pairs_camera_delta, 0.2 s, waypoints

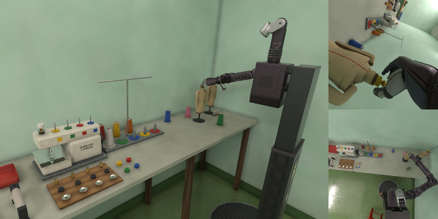R 323 -203 1702, -63 10 77, -76 14 -64, 23, tips 12 14 105, 12 64 105, 6 36 62, -8 34 55, -18 33 50. Base. Camera 625, 5 -95 -30

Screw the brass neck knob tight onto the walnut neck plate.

position x=+2 y=+0 z=+3 rotation rx=+4.9 ry=-15.1 rz=+0.4 grip=+1 thumb thumb_x=+0 thumb_y=+0 thumb_z=+0 index index_x=+1 index_y=+0 index_z=+0 middle middle_x=+0 middle_y=+0 middle_z=+0 ring ring_x=+0 ring_y=+0 ring_z=+0 little little_x=+1 little_y=+0 little_z=+0 | base forward=+0 left=+0 turn_left=+0.0
